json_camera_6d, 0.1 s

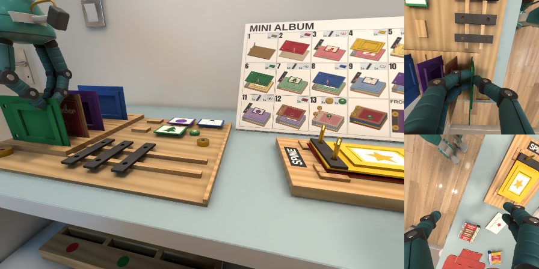R 327 -40 76, 0 93 36, -19 -35 92, 114, tips 0 -66 145, 12 65 147, -12 65 147. L -272 -62 317, 1 93 37, -25 36 -90, 0, tips 0 10 145, 12 -8 146, -12 -8 146. Base. Head 30 21. Camera 1020, 0 -93 -36
{"right": {"position": [0.327, -0.040, 0.076], "rotation": [-0.981, 0.071, -0.178, -0.192, -0.352, 0.916], "gripper": 0.114, "thumb": [0.000, -0.066, 0.145], "index": [0.012, 0.065, 0.147], "middle": [-0.012, 0.065, 0.147]}, "left": {"position": [-0.272, -0.062, 0.317], "rotation": [0.969, 0.081, -0.232, -0.245, 0.360, -0.900], "gripper": 0.000, "thumb": [0.000, 0.010, 0.145], "index": [0.012, -0.008, 0.146], "middle": [-0.012, -0.008, 0.146]}, "base": [0.000, 0.000, 0.000], "head": [0.523, 0.365]}

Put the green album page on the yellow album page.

{"right": {"position": [0.327, -0.040, 0.076], "rotation": [-0.981, 0.071, -0.178, -0.192, -0.352, 0.916], "gripper": 0.114, "thumb": [0.000, -0.066, 0.146], "index": [0.012, 0.066, 0.147], "middle": [-0.012, 0.065, 0.147]}, "left": {"position": [-0.272, -0.064, 0.316], "rotation": [0.969, 0.081, -0.232, -0.245, 0.361, -0.900], "gripper": 0.000, "thumb": [0.000, -0.011, 0.134], "index": [0.012, 0.006, 0.140], "middle": [-0.012, 0.006, 0.139]}, "base": [0.000, 0.000, 0.000], "head": [0.524, 0.364]}
